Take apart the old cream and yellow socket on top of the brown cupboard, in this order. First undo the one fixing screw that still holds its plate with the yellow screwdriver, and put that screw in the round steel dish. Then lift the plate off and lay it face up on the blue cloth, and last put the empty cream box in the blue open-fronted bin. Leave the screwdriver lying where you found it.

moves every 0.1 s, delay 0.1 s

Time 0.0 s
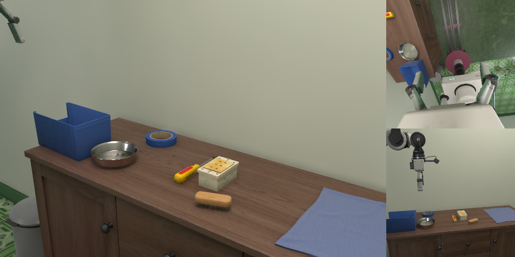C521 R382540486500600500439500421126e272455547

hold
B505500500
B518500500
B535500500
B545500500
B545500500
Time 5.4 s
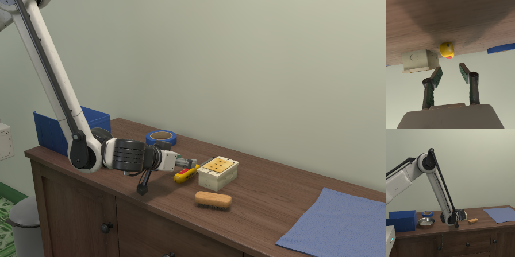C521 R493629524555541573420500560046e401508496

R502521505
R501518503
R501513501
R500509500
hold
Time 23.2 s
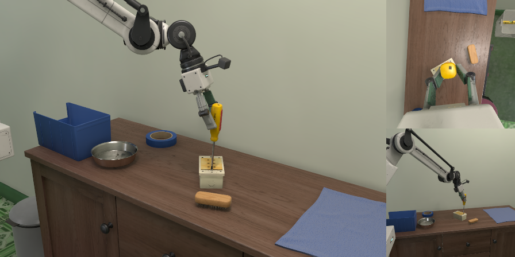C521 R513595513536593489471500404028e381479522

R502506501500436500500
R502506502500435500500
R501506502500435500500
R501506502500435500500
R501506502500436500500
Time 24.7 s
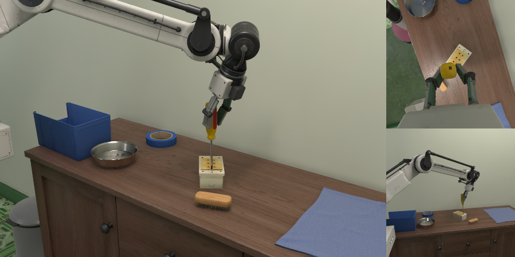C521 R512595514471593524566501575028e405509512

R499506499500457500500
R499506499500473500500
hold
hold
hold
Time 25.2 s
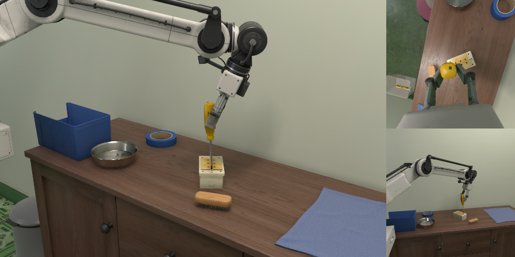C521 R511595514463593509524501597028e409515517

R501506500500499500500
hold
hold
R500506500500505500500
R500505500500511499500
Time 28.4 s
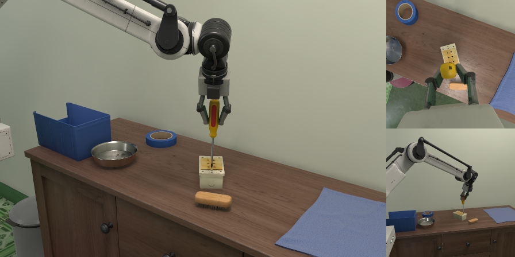C521 R513593514507593537598501479028e391490510

R497499498502569498500
R499499501501566499500
R500499501500564499500
R500499501499563499500
R500499501499562500500
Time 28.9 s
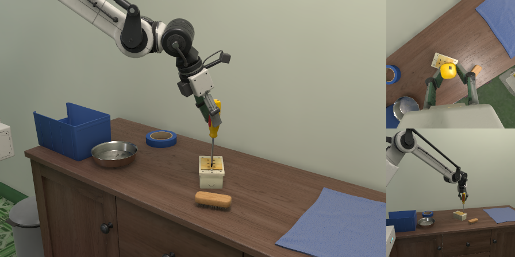C521 R512593513538591516537500407028e379477515

R500499502499562500500
R500499501499562500500
R500499501499563500500
R501500501499565500500
R501500501499568500500
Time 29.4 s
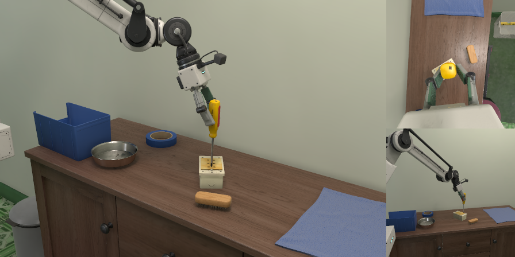C521 R512592514536591480452500412028e379477524

R501500501499570500500
R501500501499572501500
R501500501499573501500
R502500500499574501500
R502500499499574501500
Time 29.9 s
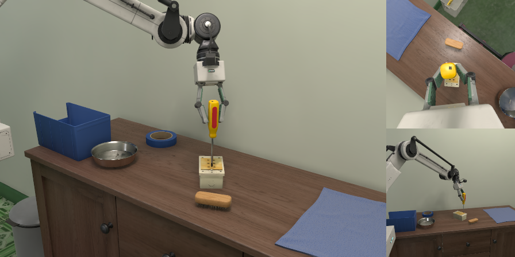C521 R512592514503591459400500492028e393491530

R502500499499574501500
R501500499499567501500
R501500500499555500500
R500500499500538500500
R500500500
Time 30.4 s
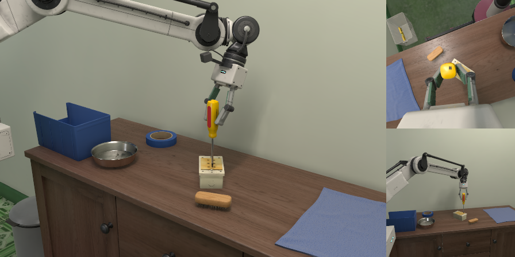C521 R513593514467591474439500579028e408513526

hold
R500500500500502500500
hold
hold
hold
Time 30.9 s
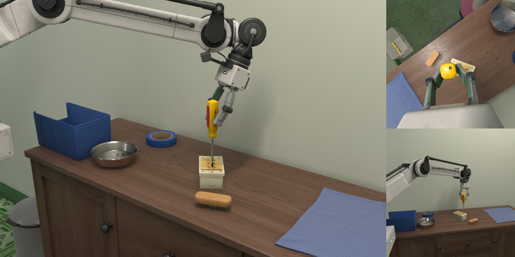C521 R513593514463591481454500589028e410516524

R499501500
R499503500
R499504500
R500507500
R500508500
R500508500
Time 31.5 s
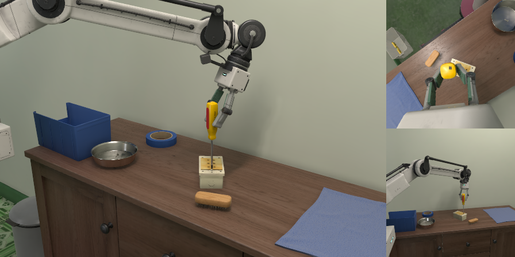C521 R513594514463591481454500589028e410516524

R500506500500499500500
R500506500500490500500
R500506501500478500500
R499506501500461500500
R498506501500448500500
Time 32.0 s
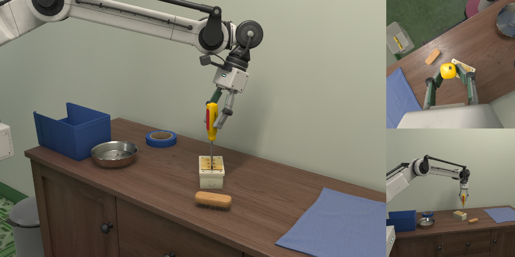C521 R512595514466591476442500582028e409515525

R498506500500439500500
R498506500500435501500
R499506499500434501500
R500506499500434501500
R500506499500434501500
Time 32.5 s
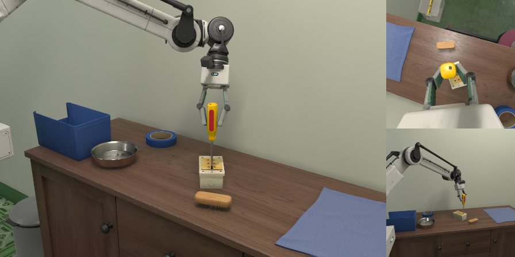C521 R512595514493591458402501519028e398497530

R500506498500434502500
R500506498500434502500
R501505498500434502500
R501505498500435501500
R501505498500436501500
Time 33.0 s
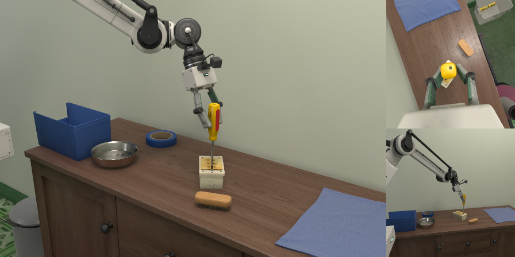C521 R512595514531591471433500426029e384481527

R501505498500438501500
R502505498500439501500
R502505499500439501500
R502505499500438500500
R502505500500437500500
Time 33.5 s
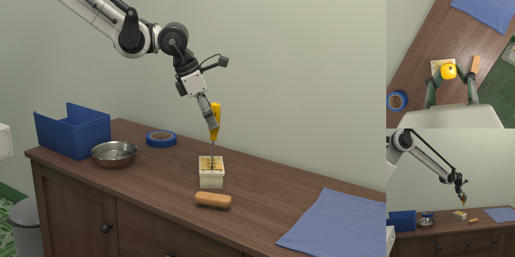C521 R512595513541591505513500401028e378477519

R502505500500435500500
R502505500499434500500
R502505500500434500500
R502505500500434500500
R502505500500434500500
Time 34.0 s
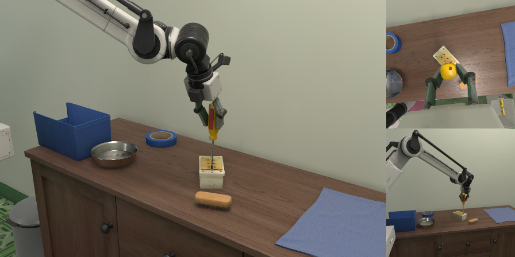C521 R512595513521591536587500450028e386484510

R502505501500434500500
R502505501500434500500
R501505502501434499500
R501505502501434499500
R501505502501434499500
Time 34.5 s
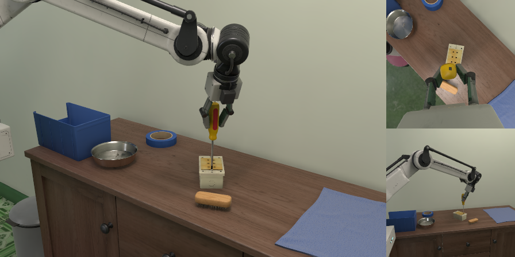C521 R513595513483591538592501539028e401503508

R501505502500434500500
R500505502500440500500
R500505501500450500500
R499505501501466500500
R500505500501481500500
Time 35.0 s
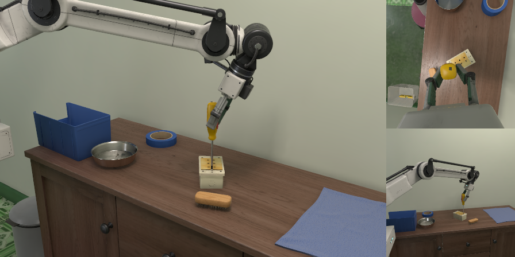C521 R513595514461591513533501594028e411520515

hold
hold
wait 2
R500503501
R500500500
R500497500
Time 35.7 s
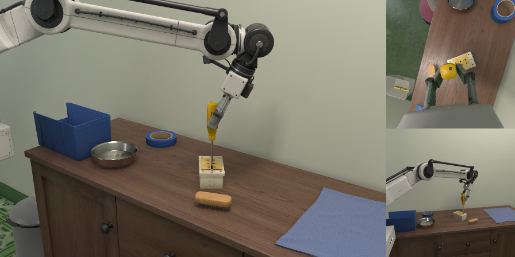C521 R513595514459591509522500597028e412521516

R499494500500502500500
R499492500500512500500
R499493500500525500500
R499496500500544500500
R499498500500559500500
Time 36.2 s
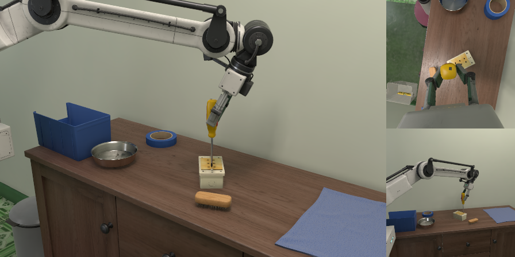C521 R513592514461591515538500593028e411519515

R499499500500569499500
R499499499501574499500
R499499499501575499500
R499499499501576499500
R500499500501576499500
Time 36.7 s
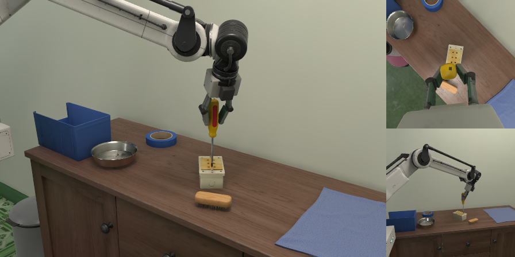C521 R512592513492591540598500520028e400501508

R500498500500575500500
R500498500500573500500
R500499500500570500500
R500499501500567499500
R500499500500564499500
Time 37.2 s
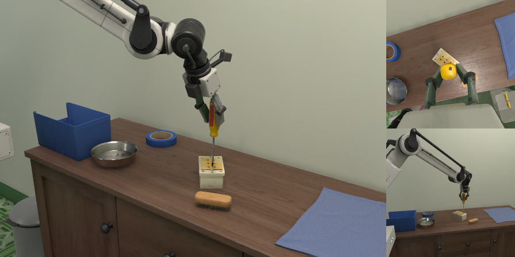C521 R513592513531591527567500425028e383482512

R500499500500562499500
R500499500499560499500
R500499500499560500500
R500500501499561500500
R500500501499562500500
